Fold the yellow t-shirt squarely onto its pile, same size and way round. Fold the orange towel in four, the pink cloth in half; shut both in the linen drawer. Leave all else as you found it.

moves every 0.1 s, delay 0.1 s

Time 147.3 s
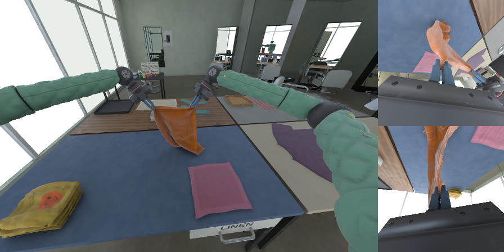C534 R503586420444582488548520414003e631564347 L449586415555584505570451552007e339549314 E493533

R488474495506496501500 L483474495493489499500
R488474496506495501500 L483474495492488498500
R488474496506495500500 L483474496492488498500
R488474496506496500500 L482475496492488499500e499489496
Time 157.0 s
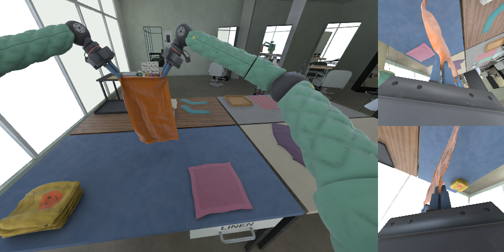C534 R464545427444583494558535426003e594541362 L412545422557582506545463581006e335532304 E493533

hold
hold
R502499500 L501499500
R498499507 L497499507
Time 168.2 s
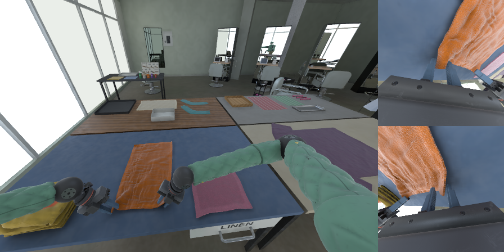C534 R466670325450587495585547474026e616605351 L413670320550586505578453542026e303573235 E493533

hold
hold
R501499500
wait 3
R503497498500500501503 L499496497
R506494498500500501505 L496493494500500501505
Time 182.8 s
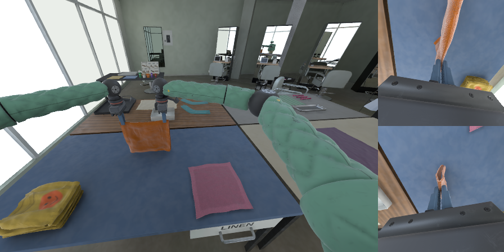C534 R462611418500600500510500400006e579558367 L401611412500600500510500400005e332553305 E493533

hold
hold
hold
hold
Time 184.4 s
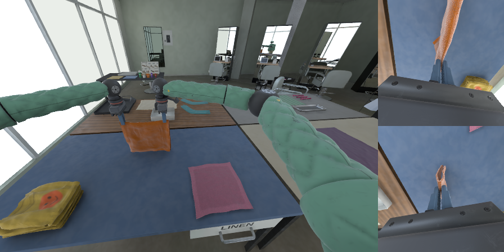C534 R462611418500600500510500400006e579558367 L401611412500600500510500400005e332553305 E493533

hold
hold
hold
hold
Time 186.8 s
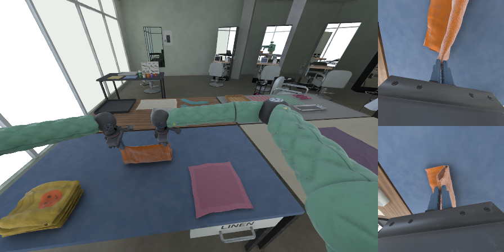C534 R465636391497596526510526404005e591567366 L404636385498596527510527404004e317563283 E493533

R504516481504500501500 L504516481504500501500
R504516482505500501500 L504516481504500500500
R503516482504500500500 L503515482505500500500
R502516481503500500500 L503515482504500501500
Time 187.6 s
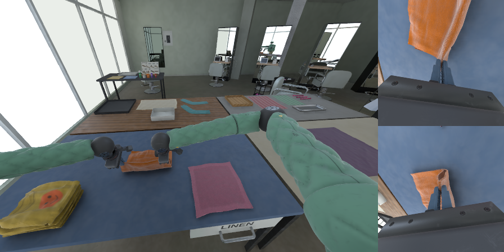C534 R466652376496593537509537408005e592576365 L406652370497593537509538408004e312571272 E493533

R503516481 L503516481502500501500
R503515481502500500500 L503515481502500500500e500506496
R503516481503500500500 L503515481503500500500
R503516480 L503515481
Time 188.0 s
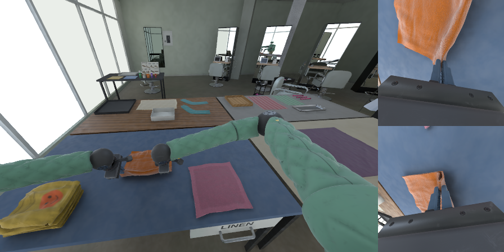C534 R467660368496591540509540409005e591582365 L406660362496591541509541409004e311574269 E493533

R503515481 L503515480
R503514480 L503514480
R503514479 L503513480
R502510484e495507500 L503510484
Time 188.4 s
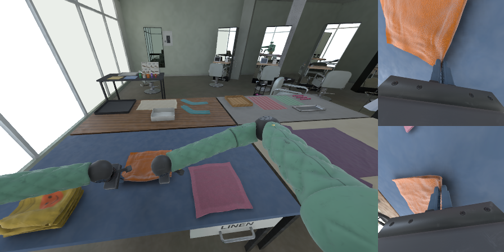C534 R468667360496591541509541409005e590588364 L407667354496591542509542410004e310577265 E493533

R502506488 L502507488
R502502493 L502503493
hold
hold
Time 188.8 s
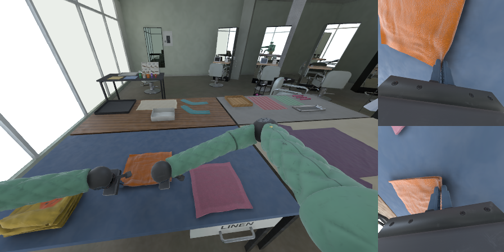C534 R468670356496591541509541409005e589590364 L408670350496591542509542410004e310579263 E493533

R501499500
R501499500501500501504 L501498499501500500510
L500498499501500500505
R501498498500500500510 L500497498501500501513
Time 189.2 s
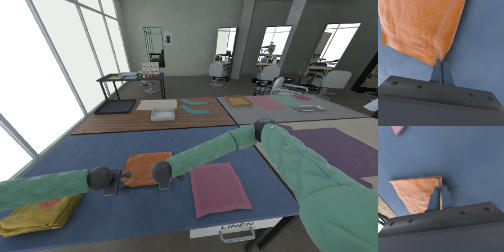C534 R468670356495591542509542410009e589590364 L408670350496591542509542410006e309579263 E493533

L501497498
R502498499501501500509 L501498498500500500517
L501498499
L501497499
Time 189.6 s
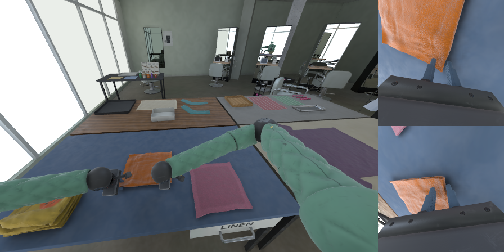C534 R469670356496590542508543410026e589590364 L407670350496590542509543410026e309579262 E493533

L501498498500500501500
L501498499
hold
hold
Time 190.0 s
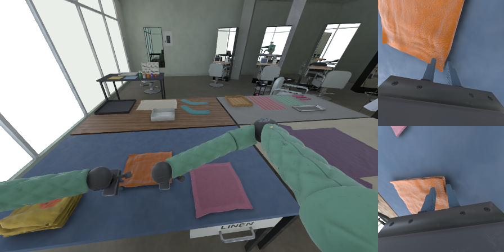C534 R469670356496590542508543410026e589590364 L408669350495590542509543410026e309579262 E493533

hold
R501496497 L501496496
R501493495500500500503 L502493494500500500503
R502488493 L502489492
R502484492500499500505 L502485491500500499503
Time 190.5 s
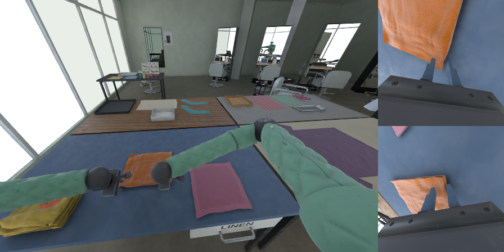C534 R469668355496590542508543410026e589590364 L408668348495590542509543410029e309579261 E493533

R502482492499499499500 L502482493499499499500
R502479492498500499507 L502480495498497499507e499491501
R505476494496500500500 L500477498496493497500
R509473495494500499506 L498472500495488495506
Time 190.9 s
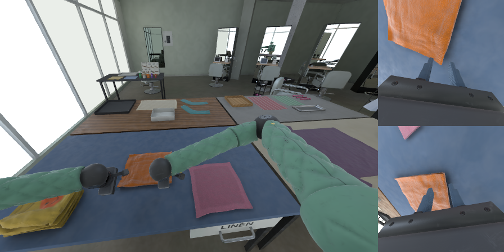C534 R469660352496591540509541409038e589586365 L408660346496591540513540409038e308576259 E493533

R513470495493500499500 L497468500494486494500
R516468495492500499506 L496467500493486494506
R518470495492500499500 L497470501493486495500
R520472495493500499500e521482496 L498473502493485495500
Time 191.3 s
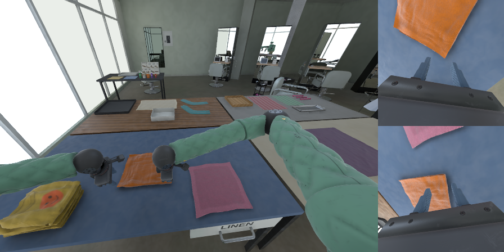C534 R475647350497595530510530405050e596580364 L406647346497595530534530411050e307571258 E493533

R523475494493500499500 L499476504493485495500e502490510
R526476493494500499500 L500479505494485496500
R531477492494500499500 L501480507494485497500
R536480491493500499500 L500482508494485497500
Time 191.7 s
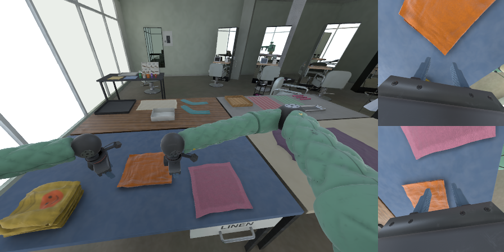C534 R485637347498598521510521403050e607572361 L405638348498598520556518419050e308567260 E493533

R540481491493500500500 L499483510494484497500
R540483490494500500500 L500486510494485497500
R534486491495501499500 L500489508496488497500
R526490493 L499492506497491498500
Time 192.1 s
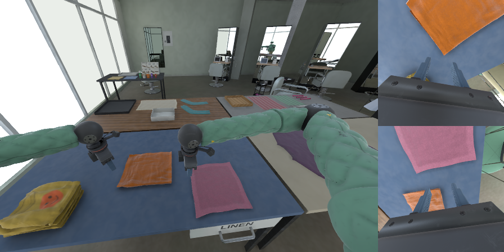C534 R501629343498599511510511401050e624568353 L404631353499599511573508432050e309565265 E493533

R514495496498500499500
L501498501
R501499499
hold
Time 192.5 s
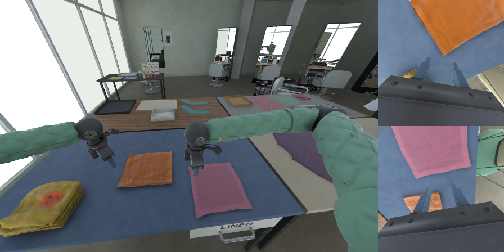C534 R506628342499600509510509401050e631567349 L404630354500600509577506437050e309565267 E493533

hold
hold
L501498499 B497500500
B487500500
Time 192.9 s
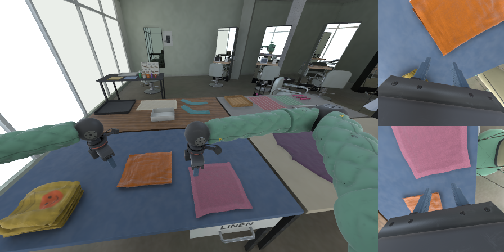C534 R506628342499600509510509401050e631567349 L404630354499600509577506436050e309565267 E493533

B473500499
B460501499
B450501499
B443501499
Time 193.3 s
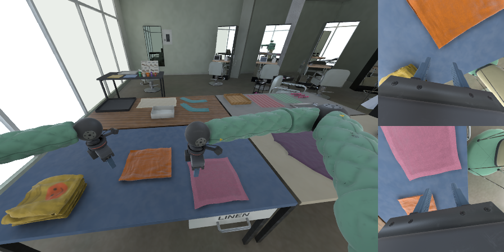C535 R506628340499600508510508401050e631566349 L404630352500600509577506436050e309565266 E493533

B441501499
B441501499
B447501500
B455501500
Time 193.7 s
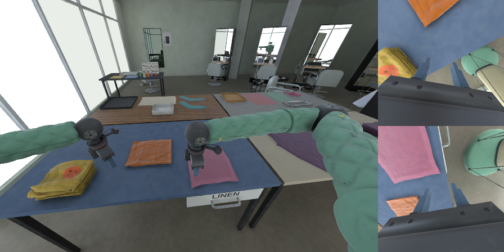C534 R506627342499600509510509401050e631567353 L404630355499600509577506437050e309565270 E493533

B466501500
B480500500
hold
hold
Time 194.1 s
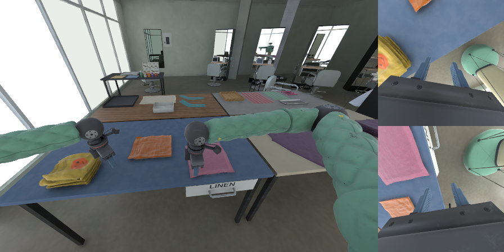C534 R506628343499600509510509401050e631567351 L404630356500600509577506436050e309565270 E493533

hold
hold
hold
hold
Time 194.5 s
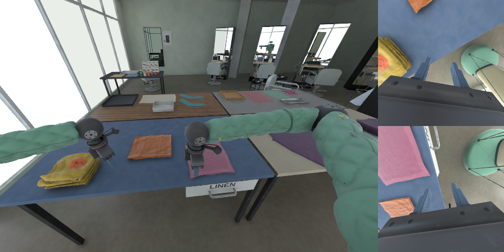C534 R506628342499600508510508401050e631567348 L404631354500600509577506436050e309565266 E493533

hold
hold
hold
hold
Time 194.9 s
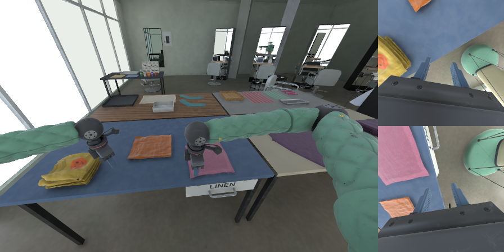C534 R506628342499600509510509401050e631567349 L404630354499600509577506436050e309565267 E493533

R501497499 L501497499
R501493498e499496500 L501492498e502496504
R501486498e499489500 L501485498e501489505
R501479499e499482500 L501479498e502480505
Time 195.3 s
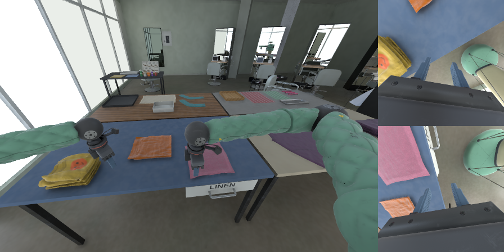C534 R506628342499600509510509401050e631569348 L404631354500600509577506436050e309567266 E493533

R501475499e499479501 L501475499e502477505
R501472499e499477500 L501472500e502478505
R501474499e499478500 L501473500e502480505
R501476499e499480500 L501476499e502480505
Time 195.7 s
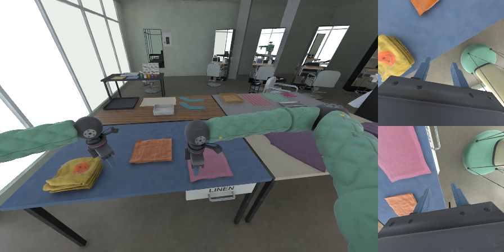C534 R506626342499600509510509401050e631567349 L404629354500600509577506436050e309566266 E493533

R501477499e499480500 L501477499e501479506
R501476499e499479500 L501475499e502478505
R501476499e499479501 L502475499e502478505
R501479499e499482500 L502479498e502481505
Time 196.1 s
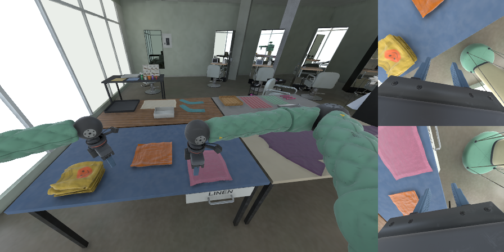C534 R506626342499600509510509401050e631567348 L404629354500600509577506436050e309566266 E493533

R501482499e499484500 L501482498e502482505
R501484499e499484500 L501484499e502482505
R501491499 L501490500e502491506
Le502498506
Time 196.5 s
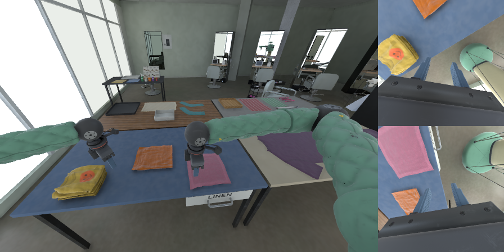C534 R506628342499600509510509401050e631568349 L404631354499600509577506436050e309566266 E493533

hold
hold
hold
hold
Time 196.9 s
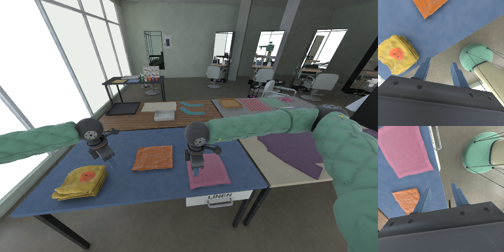C534 R506628342499600509510509401050e631567348 L404631354499600509577506436050e309565266 E493533

R502499498
R501500496499500501500
R499501493497500502500e499501500
R497501490495500503500e499500500
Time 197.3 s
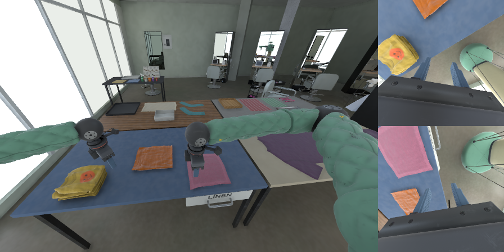C534 R506628341499600508510508401050e632568348 L404631354500600509577506436050e309565266 E493533

R496502487493500504500e501502499
R495502483490501505500e503504498
R493503479488501507500e504505497
R491502476487502508500e506505497
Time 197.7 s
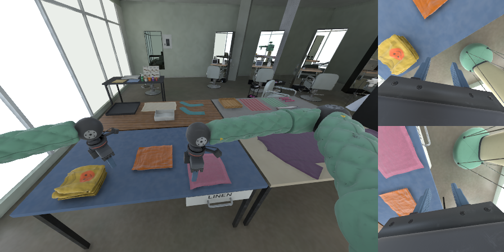C534 R503629335492600495509496401050e633567348 L404630354500600509577506436050e309565266 E493533

R490501473485503509500e505506496
R488497472483503510500e506504496 Le501502505
R486494472482505512500e507502495
R483492471480507513500e507505495
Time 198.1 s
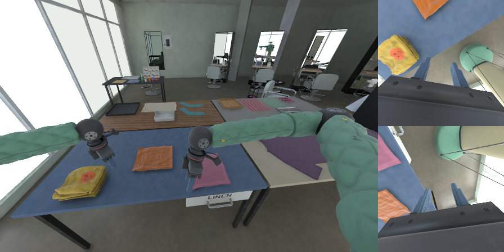C534 R497630323477593473507474404050e635569346 L404631354499600509577506436050e309565266 E493533

R482486473480508513500e506505495
R481483475478511514500e508507493
R479479479477513514500e511507493
R479477486477515514500e509508493
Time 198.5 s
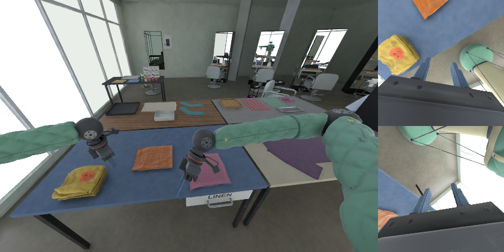C534 R489624313454574452502446416050e639570343 L404631354500600509577506436050e309566266 E493533

R478475493477518514500e511508492
R478474502476521513500e510507492
R479473510476523512500e509507492
R482477519477526510500e510508491
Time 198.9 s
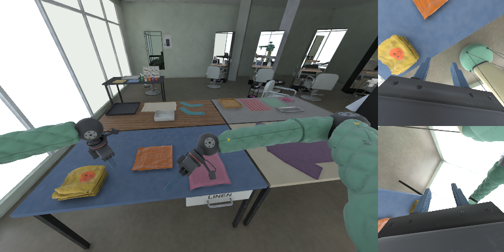C534 R478614312427544448494420440050e643571340 L404631354500600509577506436050e309566266 E493533

R486482529478528508500e511509490
R490487537477530507500e510509490
R495495542478530505500e511511490
R501504548479532501500e510511490
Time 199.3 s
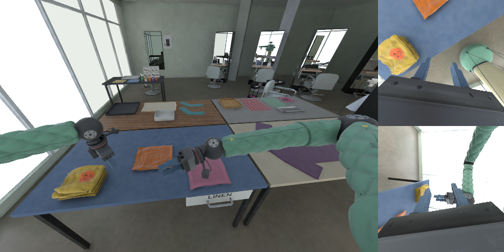C534 R473607326406520473486404475050e647572336 L404630354500600509577506436050e309565266 E493533

R508512549480531498500e510509490
R515522550479532496500
R523530547480531493500e510507490
R530538543480531491500e508505491
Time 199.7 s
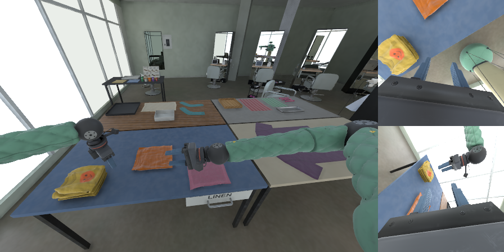C534 R477615348403522513480403515050e652575331 L404631354500600509577506436050e309566266 E493533

R535542535482529488500e507505492
R541547529481528486500e507504492
R545550520481526485500e507502493
R548549512482524484500e506500494
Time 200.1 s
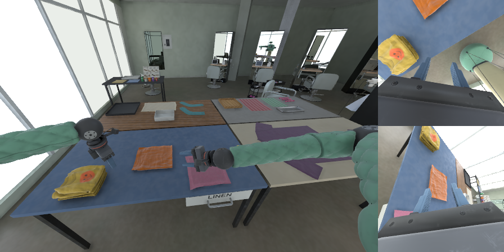C534 R493635363422547541478417551050e657577326 L404630354500600509577506436050e309566266 E493533

R548546503483521483500e504501495
R549545496483519482500e505502495
R548540490483517483500e503501496
R547536484483515483500e503502496
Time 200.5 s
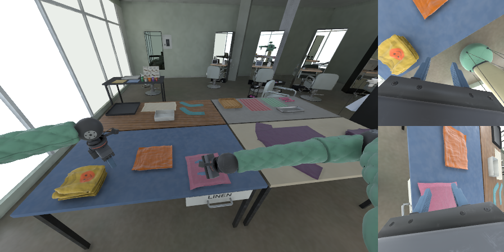C534 R514655363450574545480440577050e660578322 L404630354499600509577506436050e309565266 E493533

R544530481484513484500
R540525479486511485500
R536521479487509486500
R532516479488507488500
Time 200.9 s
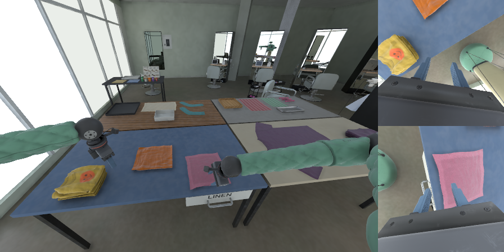C534 R532668355477592532485464592050e663578319 L404630354499600509577506436050e309565266 E493533

R528513480489506489500e502503498
R522509482491505491500
R518507484493504493500
R514504488495502494500
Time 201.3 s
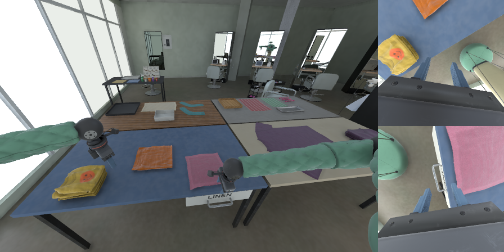C534 R543674347493598519489481597050e664579317 L404630354499600509577506436050e309566266 E493533

R510502492496501496500
R505500496498501498500
hold
hold
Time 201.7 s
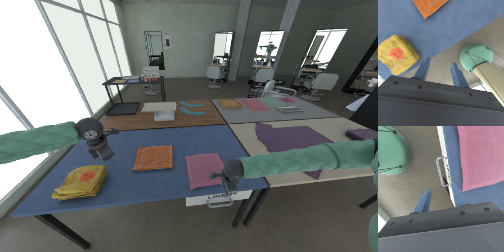C534 R547675344499599514490486598050e665578316 L404630354499600509577506436050e309566267 E493533

R500499499
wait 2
R499499498
hold
R500499499
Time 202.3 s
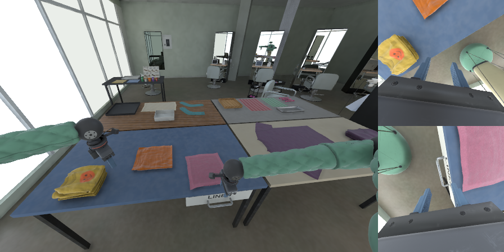C534 R546675343499599514490486598050e665578317 L404630354499600509577506436050e309566266 E493533

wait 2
R502505497502500500500
R504511495504500501496
R506518494506500501500
R507523493508500501493
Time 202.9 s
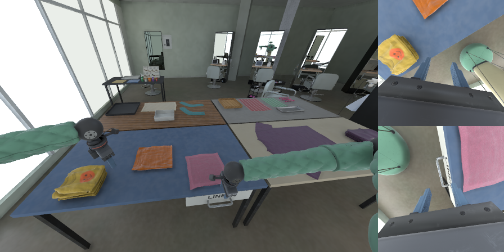C534 R547678343498599517490483598050e665580315 L404630354499600509577506436050e309566266 E493533

R506526493508500501500
R506527494508500501500
R505526496509499501500
R504526497509499501497e498516498
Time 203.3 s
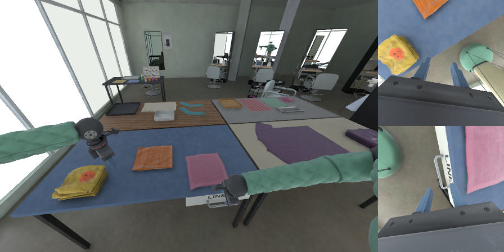C534 R550689341497596528490472595043e666587312 L404630354499600509577506436050e309566267 E493533

R503527498509500501500e496517500
R502526499509500502500e495517500
R502525500509500502500
R503526502509500501500
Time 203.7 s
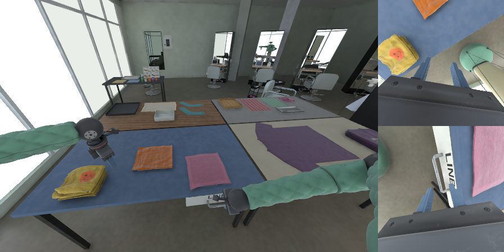C534 R551701340495591541490459591040e666595310 L404630354499600509577506436050e309566267 E493533

R502526503509500501500
R501525504509500501500
R500521503508500501500
R500514503506500501500
